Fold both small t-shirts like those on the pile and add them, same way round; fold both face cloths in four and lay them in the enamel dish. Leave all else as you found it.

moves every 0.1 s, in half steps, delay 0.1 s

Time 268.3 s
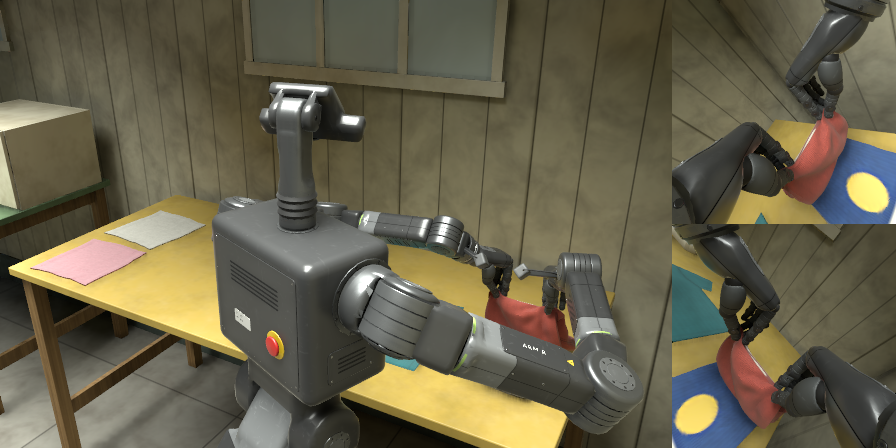C523 R616684557503597524513476596000t518538625i521553626m503549627r487547622l472549609e600655447 L593684574522597510411524460000t513463624i521448626m503448627r487453622l472451609e492650601

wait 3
R496496501 L498496500
hold
R498496500 L498496500
R498496500
hold
hold
R493504495 L493504495e498498502
R491512489 L491510489
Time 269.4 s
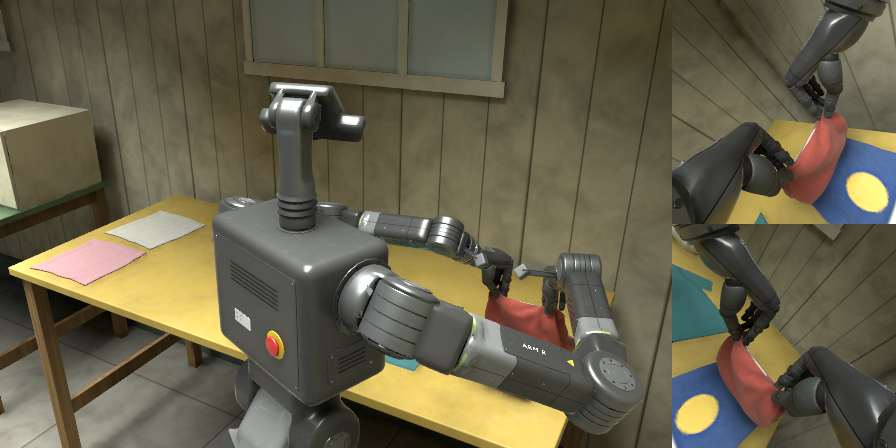C523 R616683558503597524513476596000t518538625i521553626m503549627r487547622l472549609e600655447 L593684574522597509411524460000t513463624i521448626m503448627r487453622l472451609e492649601

R488518485 L488516485
R486518484 L486520484
R486520482 L484522482
R483522480 L484524482
R483526480 L483526480
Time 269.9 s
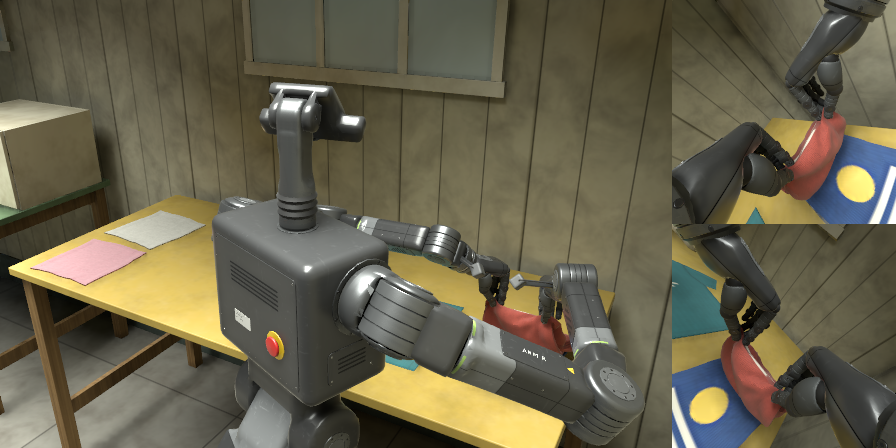C523 R614688554503597524513476596000t518538625i521553626m503549627r487547622l472549609e598658442 L590689570522597509411524460000t513463624i521448626m503448627r487453622l472451609e491653600

R483528478 L483526478
R483528478 L483526478
R481528478 L481528476
R481528476 L481530476
R481528476 L481530476e495516495
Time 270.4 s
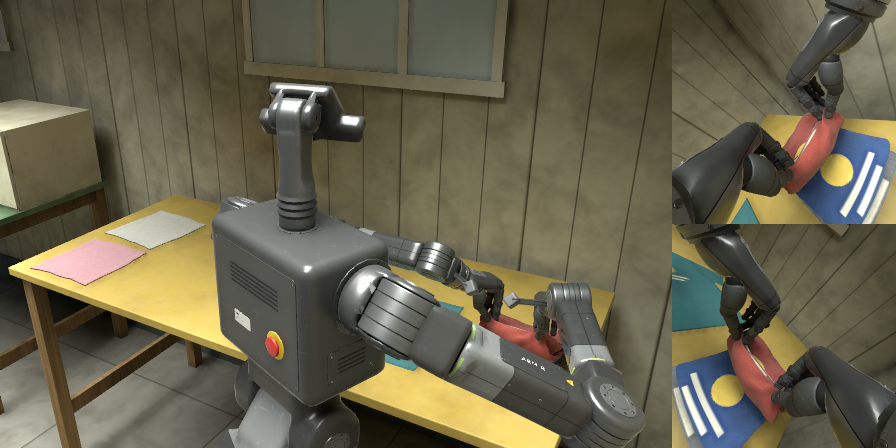C523 R609696548503597524513476596000t518538625i521553626m503549627r487547622l472549609e596661436 L586696565522597510411524460000t513463624i521448626m503448627r487453622l472451609e489658598

R483528476 L481528476
R481530478 L481528476
R481528478 L483526478
R481526478 L483526480
R484524482 L484524482
